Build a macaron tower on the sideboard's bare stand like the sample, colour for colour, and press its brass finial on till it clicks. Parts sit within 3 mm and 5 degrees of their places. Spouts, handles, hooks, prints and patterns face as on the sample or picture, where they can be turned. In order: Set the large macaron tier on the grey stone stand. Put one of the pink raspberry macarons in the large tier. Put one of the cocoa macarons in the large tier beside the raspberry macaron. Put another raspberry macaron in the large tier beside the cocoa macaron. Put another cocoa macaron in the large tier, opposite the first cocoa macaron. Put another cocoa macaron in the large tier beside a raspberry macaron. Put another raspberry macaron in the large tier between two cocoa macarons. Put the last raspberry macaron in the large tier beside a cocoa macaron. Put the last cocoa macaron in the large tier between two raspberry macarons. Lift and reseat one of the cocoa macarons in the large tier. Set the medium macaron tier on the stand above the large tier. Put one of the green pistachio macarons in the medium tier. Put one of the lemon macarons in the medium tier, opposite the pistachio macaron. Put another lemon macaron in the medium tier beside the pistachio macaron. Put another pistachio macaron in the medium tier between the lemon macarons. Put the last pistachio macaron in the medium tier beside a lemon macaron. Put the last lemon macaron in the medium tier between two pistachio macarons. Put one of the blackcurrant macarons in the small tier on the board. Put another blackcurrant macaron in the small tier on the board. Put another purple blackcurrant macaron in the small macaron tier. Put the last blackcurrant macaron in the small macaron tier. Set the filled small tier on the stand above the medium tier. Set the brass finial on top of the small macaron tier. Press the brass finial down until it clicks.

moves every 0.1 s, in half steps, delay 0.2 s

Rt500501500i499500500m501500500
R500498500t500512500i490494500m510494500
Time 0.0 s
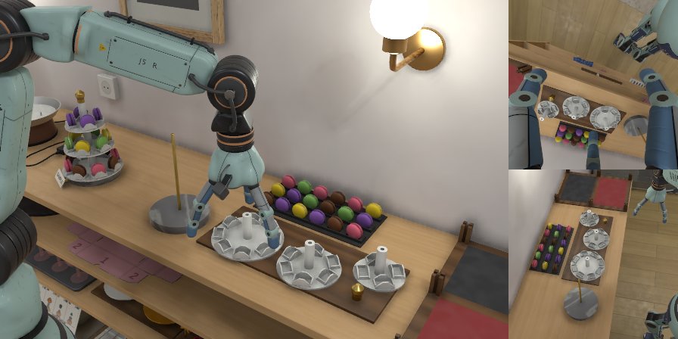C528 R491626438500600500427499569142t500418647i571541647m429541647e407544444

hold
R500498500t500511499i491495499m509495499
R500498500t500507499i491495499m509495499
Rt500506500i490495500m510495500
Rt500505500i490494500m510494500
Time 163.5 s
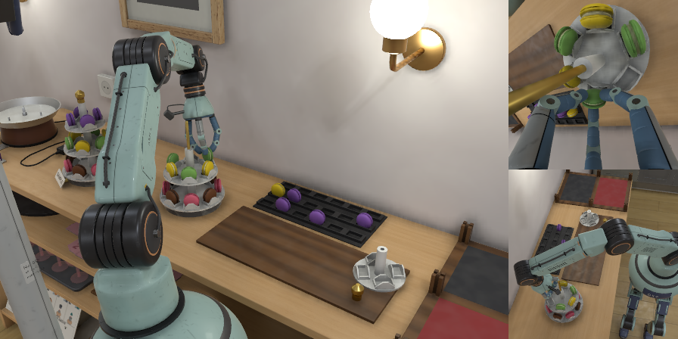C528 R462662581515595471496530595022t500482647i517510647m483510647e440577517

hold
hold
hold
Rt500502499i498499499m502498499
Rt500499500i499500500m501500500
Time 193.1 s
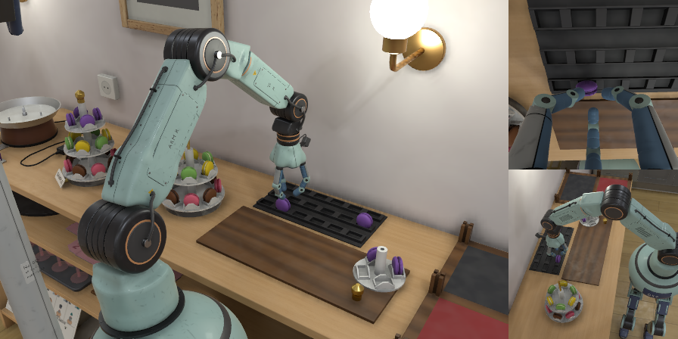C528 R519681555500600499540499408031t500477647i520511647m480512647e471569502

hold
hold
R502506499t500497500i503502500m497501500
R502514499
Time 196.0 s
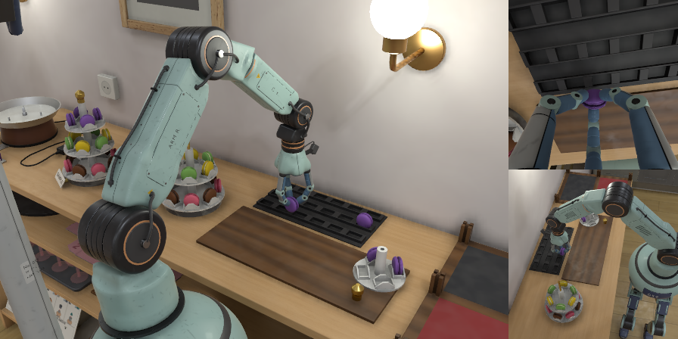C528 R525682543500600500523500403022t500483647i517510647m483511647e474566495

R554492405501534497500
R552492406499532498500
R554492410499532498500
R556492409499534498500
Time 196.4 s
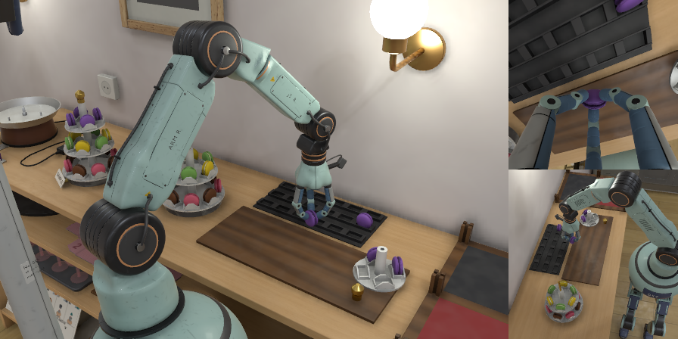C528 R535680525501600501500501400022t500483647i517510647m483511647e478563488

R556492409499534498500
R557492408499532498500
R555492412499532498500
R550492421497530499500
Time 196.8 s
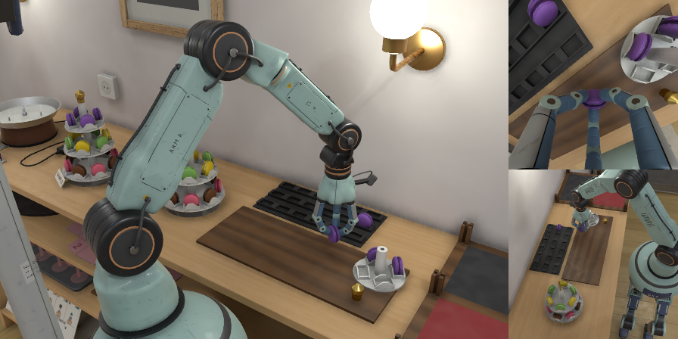C528 R548679506502600501476502403022t500483647i517510647m483511647e484561479

R540492438497522499500
R528496459499514498500
R512498479500508500500
hold
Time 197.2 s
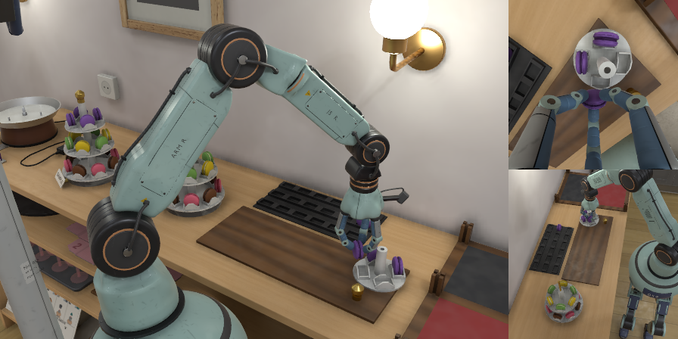C528 R559677488503600500455502411022t500483647i517510647m483511647e491561470

R502500499
hold
hold
hold
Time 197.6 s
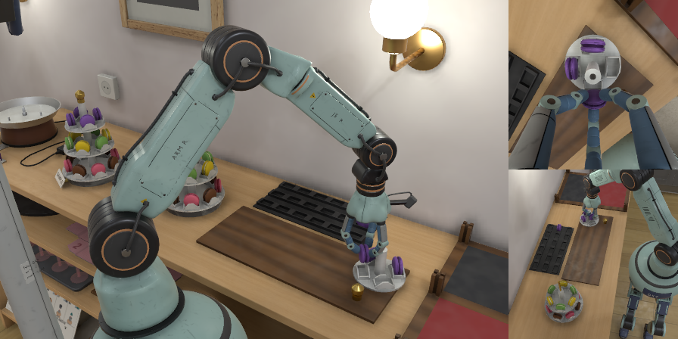C528 R560677486503600500452501412022t500483647i517510647m483511647e491561469

R500508500
R501520502
R501532502
R500538500
R500534500
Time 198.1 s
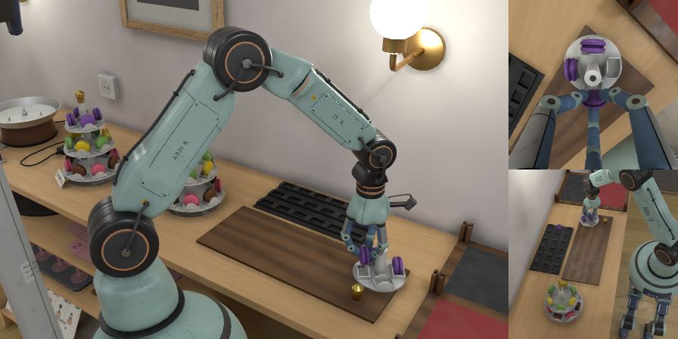C528 R560679486503600500452501412022t500483647i517510647m483511647e492562470

R500524500
R500512500
R500504500
hold
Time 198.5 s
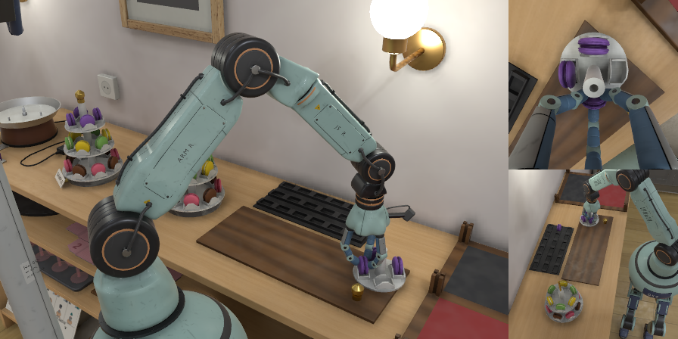C528 R561686486503600500452501412022t500483647i517510647m483511647e495565471

hold
Rt500503499i496499498m504496498
Rt500501500i499500500m501499500
Rt500499500i501501500m499501500
R500498500t500497500i503502500m497502500
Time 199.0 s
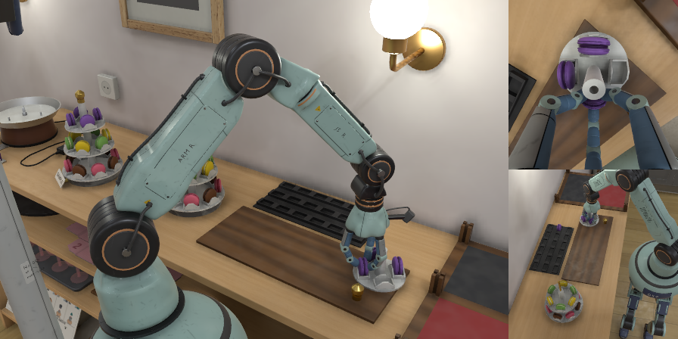C528 R561686486503600500452501412022t500483647i517510647m483511647e496565471

Rt500495500i505502500m496503500
R500500500500502500500i504502500
Rt500496500i501501500m499500500
Rt500498499m501499499
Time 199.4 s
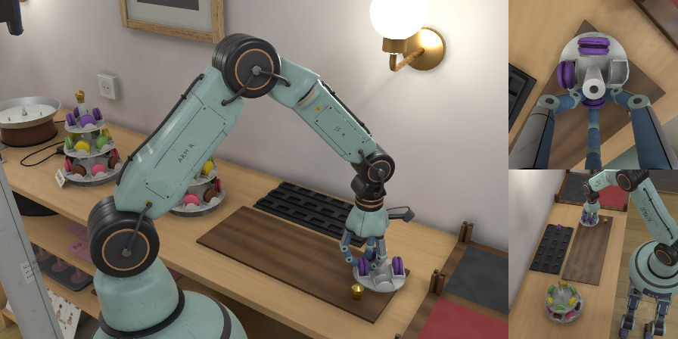C528 R561686486503600500452501412028t500480647i519511647m480512647e495565471

R500498500
R500486500
R497474499
R493468499499496498500
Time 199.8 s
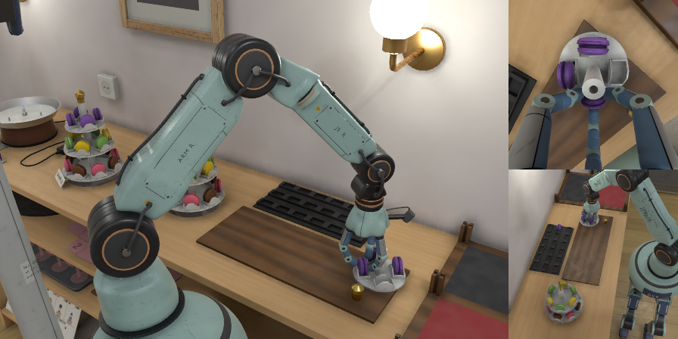C528 R561686486503600500452501412032t500476647i521512647m479513647e495565471

R488466503499490498500
R479474516501480497500
R474484534501472497500
R486494557501468497500
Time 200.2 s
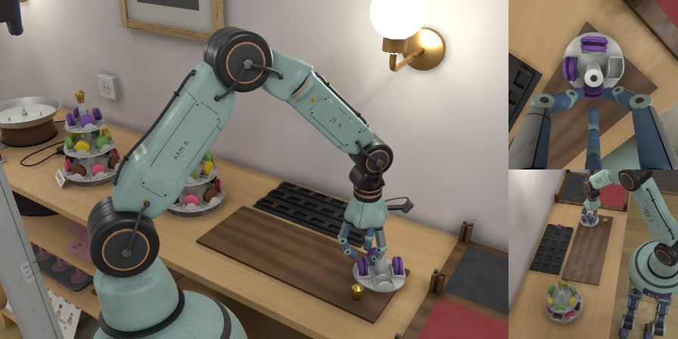C528 R559679486504600500455502411032t500476646i520512647m480512647e491562470

R507500574501464497500
R522506578501462497500
R528510577503462497500
R529510575503464497500
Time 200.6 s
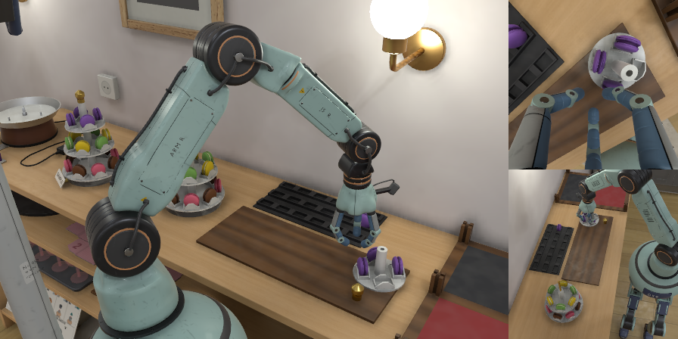C528 R557677497506600502477503403032t500476646i520512647m480512647e488561474

R528508577502462495500
R528506577502462495500
R528506577505462496500
R527506575505462498500
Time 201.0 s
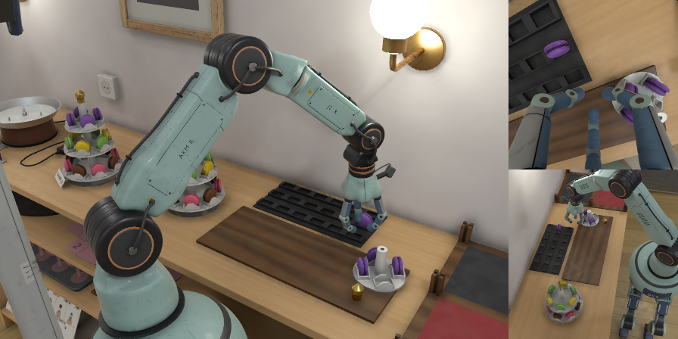C528 R563679514508600505506504400032t500476646i520512647m480512647e492568482

R525506570504466498500
R518504555503474497500
R512502536503482497500
R506500517
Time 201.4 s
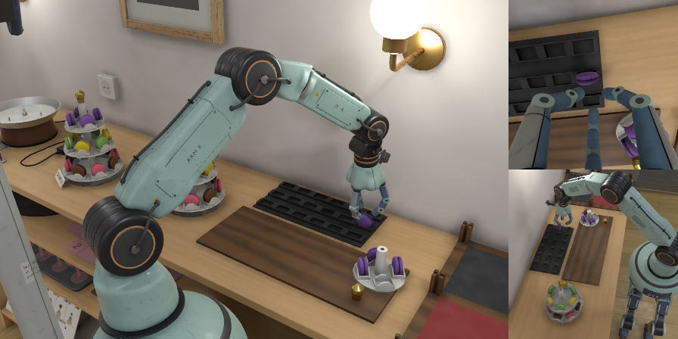C528 R569681531507599509533506406032t500476646i520512647m480512647e497577489

hold
hold
hold
R499508498t500497500i503501500m497501500
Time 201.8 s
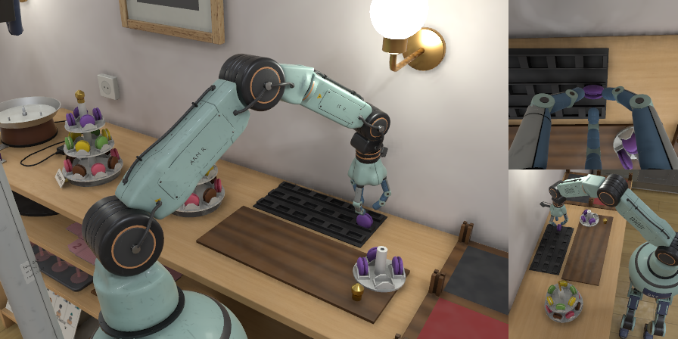C528 R570681536508599511541507409032t500476646i520512647m480512647e498580490

R499516498
R500526500
R500532500
R500528500
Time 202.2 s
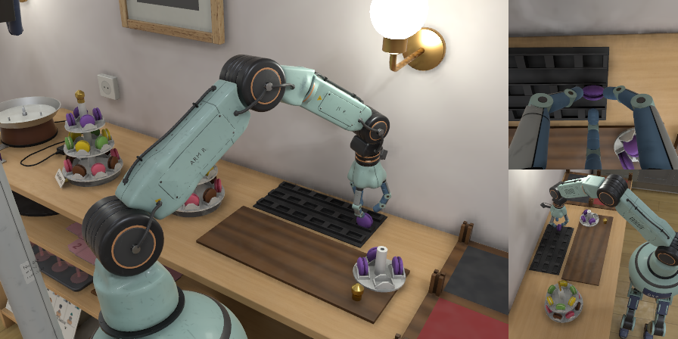C528 R570683536508599511541507409036t500474647i523513647m477513647e498580491

R500518500
hold
R500502500
hold
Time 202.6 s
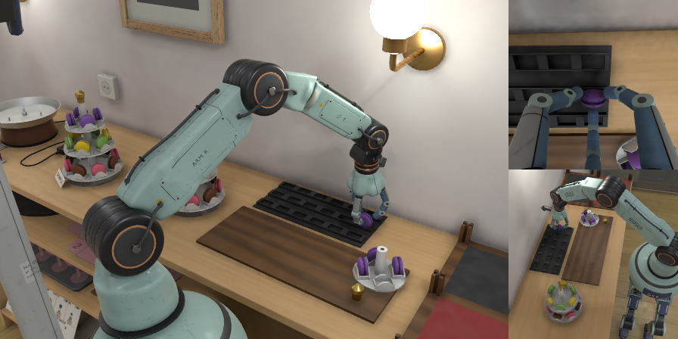C528 R570689536508599511541507409038t500473647i523513647m477513647e499583492

hold
Rt500505500i495497500m504498500
hold
Rt500505500m504497500
Rt500505500i495497500m504497500
Rt500505500i495497500m504497500
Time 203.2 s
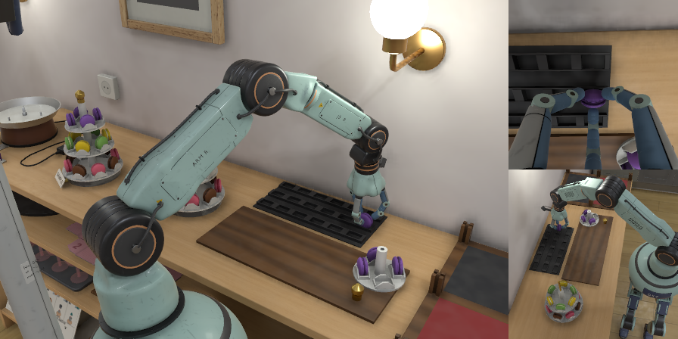C528 R570689536508599511541507409030t500477647i520511647m480512647e499583492

Rt500505500i495497500m505498500
Rt500501499i498499499m501500499
R500502500t500503498i495497497m505498497
R500496500m505497497
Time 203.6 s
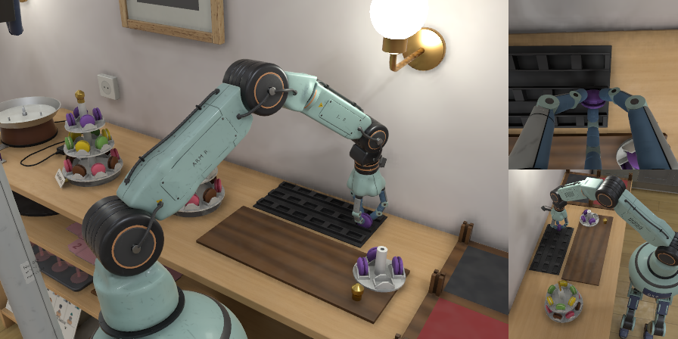C528 R570688536508599511541507409023t500481647i517509648m482510647e499583492

R500484500
R500472496500496500500
R501468488500494500500i496498498
R501468469500490500500
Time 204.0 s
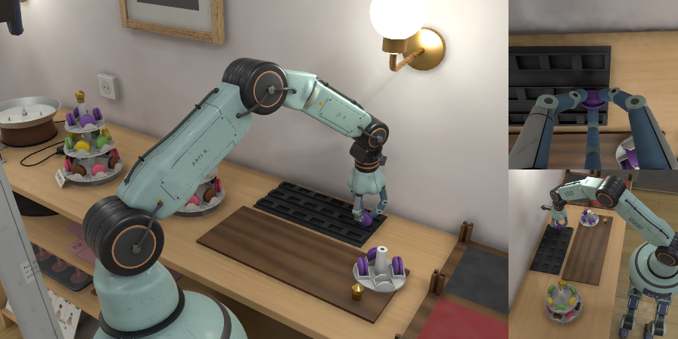C528 R570686536508599511541507409022t500481646i516509647m483510646e499582491

R501466443500482500500
R502462422499478503500
R502462411499476503500
R499462406498474501500
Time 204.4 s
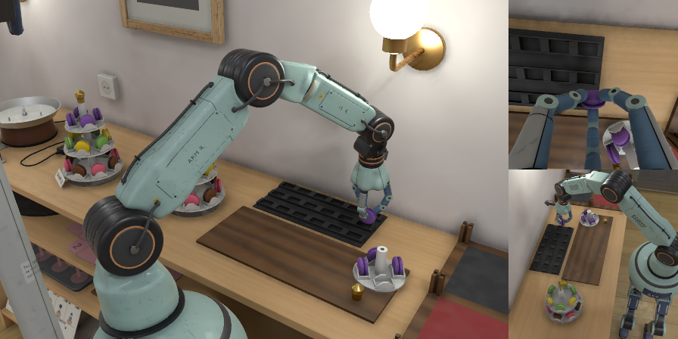C528 R570679527507599512550507414022t500481646i516509647m483510646e497576487

R498462404498476501500
R498458404498476501500
R498454409498476501500
R497458407498476501500
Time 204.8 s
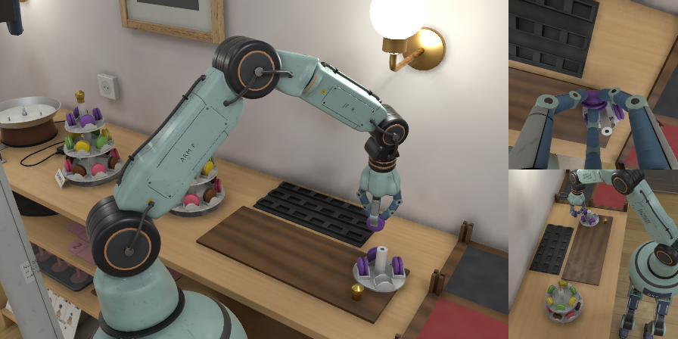C528 R570670506504599513565507425022t500481646i516509647m483510646e496568475

R496468403498476501500
R496490408498476501500
R497516416498478501500
R499542439498480501500
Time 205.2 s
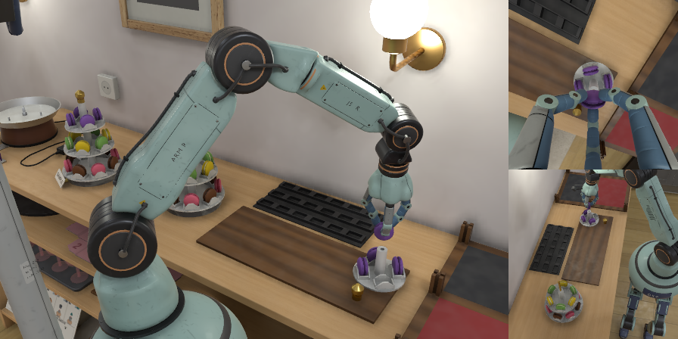C528 R570662486502599513578507438022t500481646i516509647m483510646e493561465

R503562472498482501500
R504560498498486501500
R502542510497492499500
R500522509i495499498m504497498
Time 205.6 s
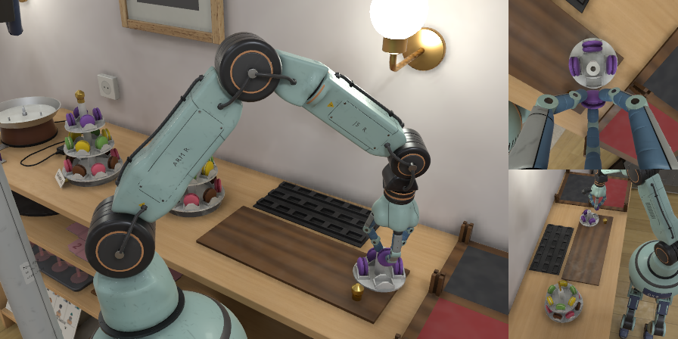C528 R570672475499599513586507450022t500481646i516509647m483510646e496562459

hold
hold
R501500502
R501500502
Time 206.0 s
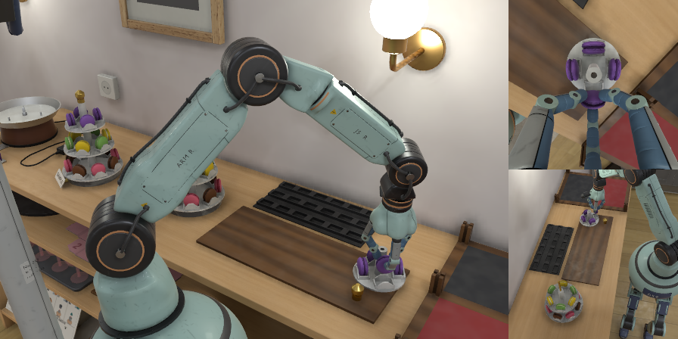C528 R570677476499599512587506452022t500481646i516509646m482509646e499565461

hold
R500500500
R500510500503498501500
R501520502
R501530502502500499500
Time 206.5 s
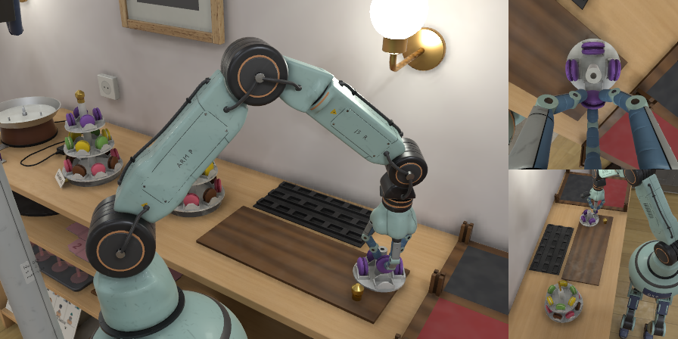C528 R570677477500599512587506452022t500481646i516509646m482509646e499565461

R501536502502500499500
R501534502i497498499m505498499
R500526500
hold
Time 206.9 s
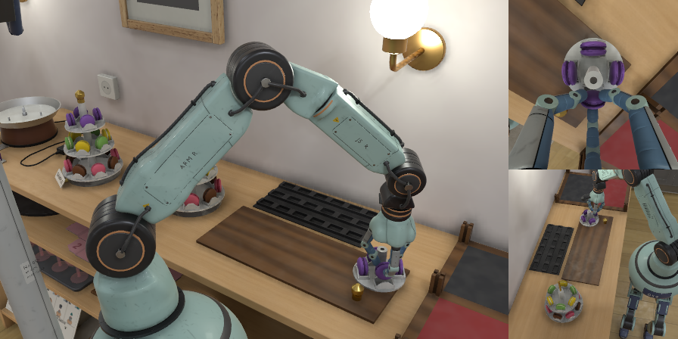C528 R570683477499599513588507453022t500481646i516509646m482509646e502567461

R500502500
hold
hold
Rt500501500i498499499m502499499
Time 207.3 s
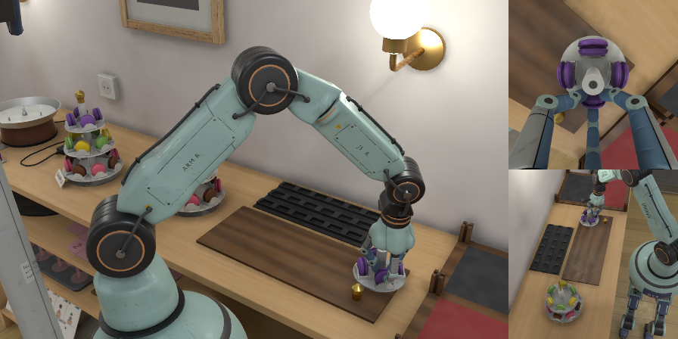C528 R570686477499599513588507453022t500481646i516509647m483510647e503569461

Rt500500501i500500501m501500500
Rt500498500i502501500m498501500
Rt500496500i503502500m497502500
hold
Rt500498500i503502500
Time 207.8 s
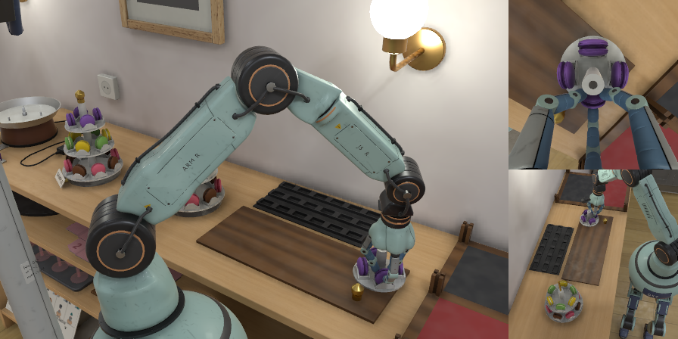C528 R570686477499599513588507453025t500480647i517510647m481510647e503569462

hold
hold
R500494500t500499500
R500482500
R501468497500498500500
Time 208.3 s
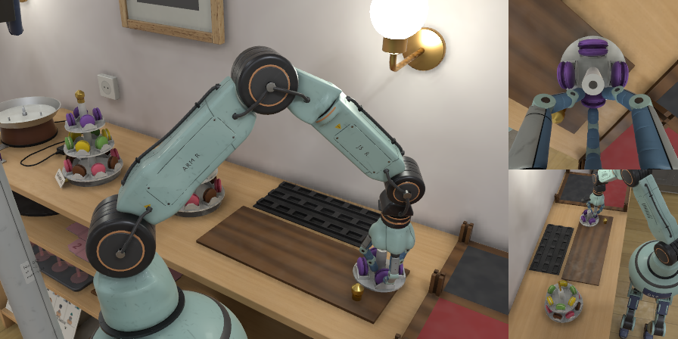C528 R570686477499599513588507453031t500477647i521512647m479512647e503569462

R502460495497496499500
R504456498496492500500
R504456509492486501500
R500466524489480500500
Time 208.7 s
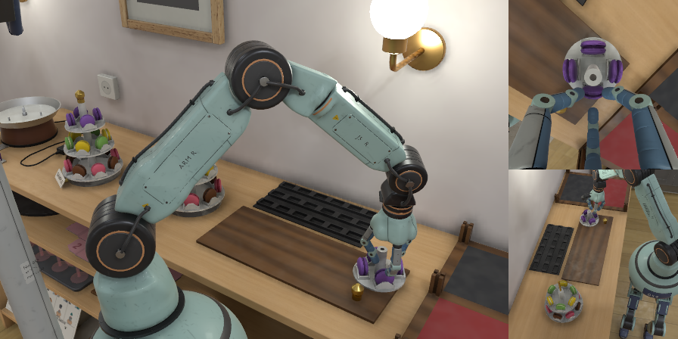C528 R570679476500599512589506455032t500476647i521512647m479512647e501566461

R494476540488476497500
R494484545488476497500
R498490538490478498500
R500496524493486499500
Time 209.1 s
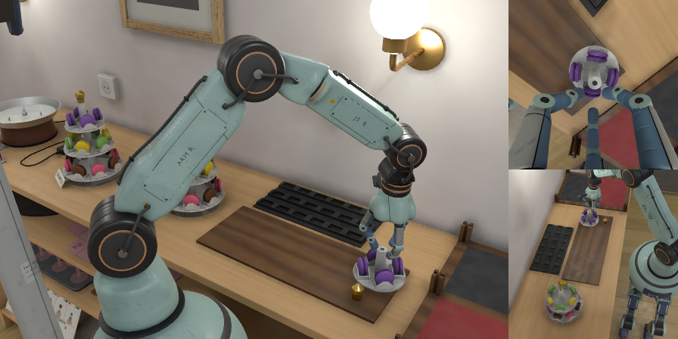C528 R570672482499600504595502469032t500476647i521512647m479512647e497565464

hold
R501498502500498500500
hold
R500500500
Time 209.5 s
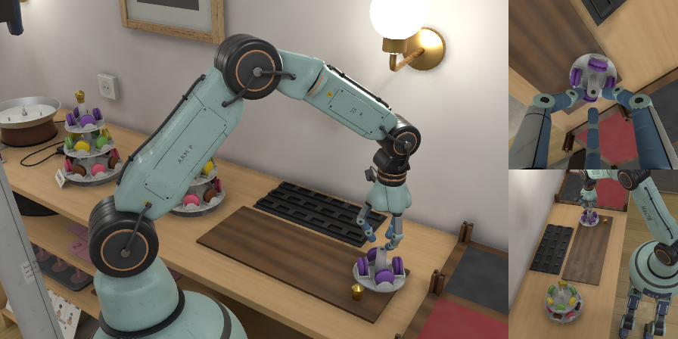C528 R570671486500600500597500477032t500476647i521512647m479512647e496565469

R500506500t500497500i502501500m498501500
R500512500
R500522500t500498500
R500534500
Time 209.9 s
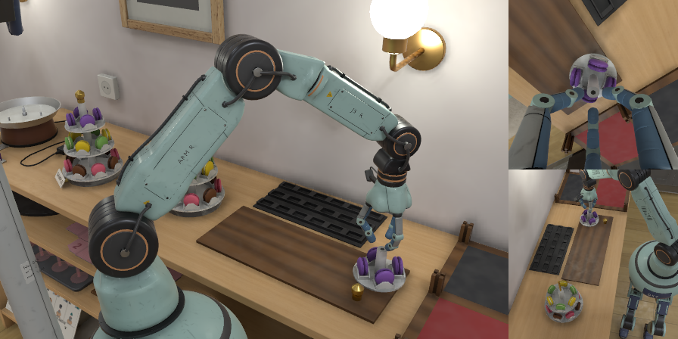C528 R570672486500600500597500477034t500475647i521512647m479512647e496565468

R500536500
R500528500
R498516501
hold
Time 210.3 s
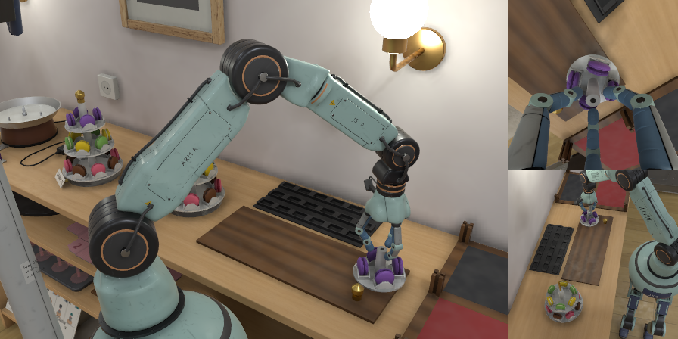C528 R570678486500600500597500477036t500474647i523513647m477513647e499568469

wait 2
Rt500505500i494497500m505497500
hold
Rt500505500m505497500
Rt500505500i494497499m506497499
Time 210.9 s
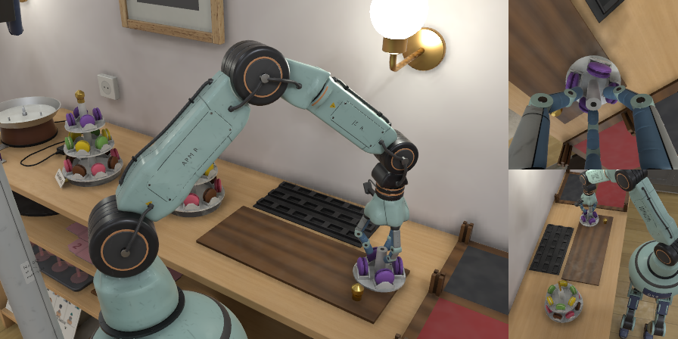C528 R570680486500600500597500477032t500476647i521512647m479512647e499568470

Rt500505500i494497500m506497500
Rt500505500i495497500m505497500
Rt500505500i500500499m500500499
R500502500t500503498i495497497m505498497
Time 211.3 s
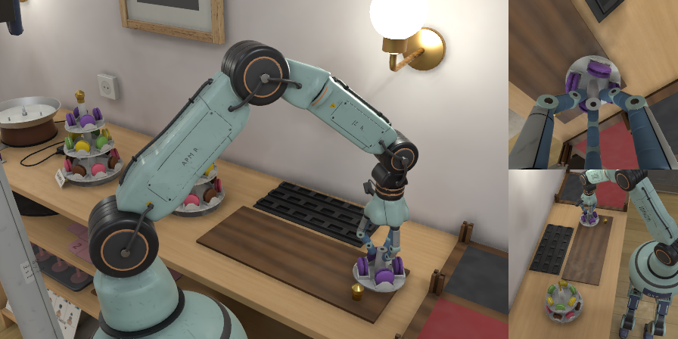C528 R570679486500600500597500477021t500481647i516509647m484509647e499568470

Rt500505497i491495495m509495495
Rt500507496i487493494m513493494
R500494500m512493495
R500486500m511494495
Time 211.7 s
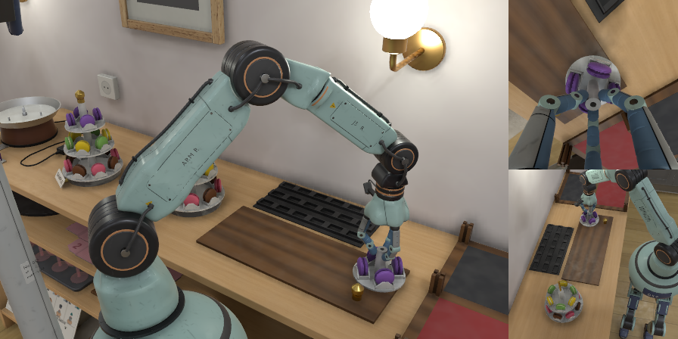C528 R570680486500600500597500477018t500483646i515508647m485508647e499568470

R494474505i489494495
R482462513
R461452526
R442452542
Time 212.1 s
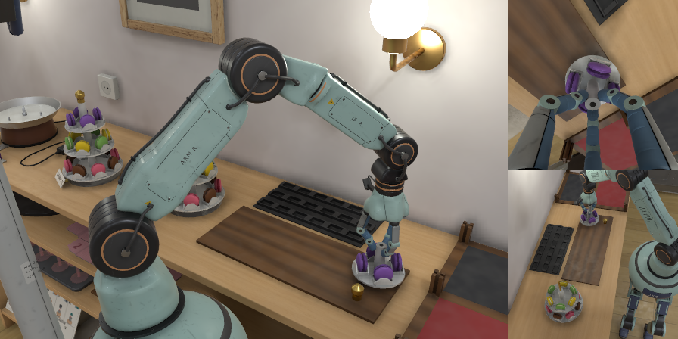C528 R569676487500600500597500477017t500483646i514508647m485508647e498567469

R427452553
R420450556
R418448557501498502500
R417448559
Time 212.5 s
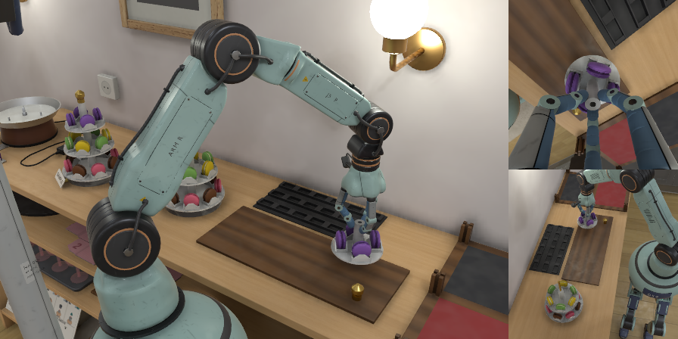C528 R555666496500600500597500477017t500483646i514508647m485508647e486559472

R419450559
R422450560
R420450560
R420452560500498500500
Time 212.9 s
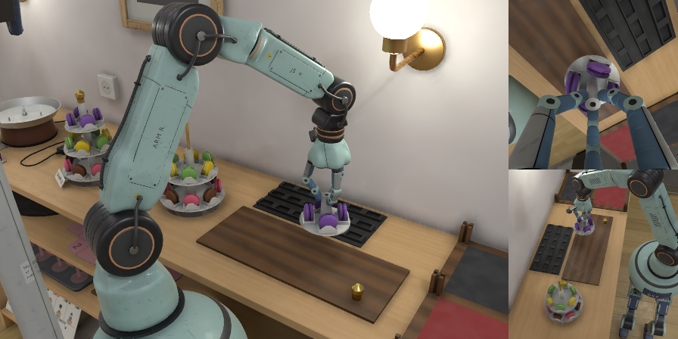C528 R537655509500600500598500478017t500483646i514508647m485508647e471552473

R422450561
R421450564
R422452561
R421452562
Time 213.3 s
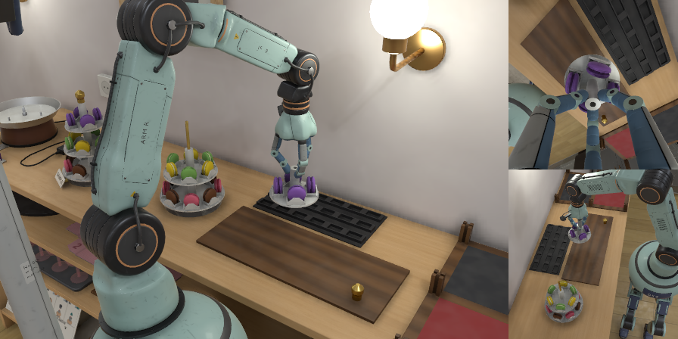C528 R520644522501600500598499479017t500483646i514508647m485508647e457548473

R420452560501498502500
R421452562i489495494m512495494
R422454560
R422452560
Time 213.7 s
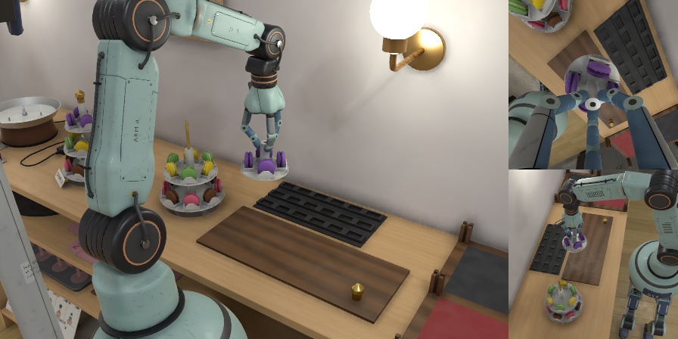C528 R502633536501600500598499480017t500483646i514508647m485508647e448546473

R422450560
R419450559
R417454559501498502500
R417458559
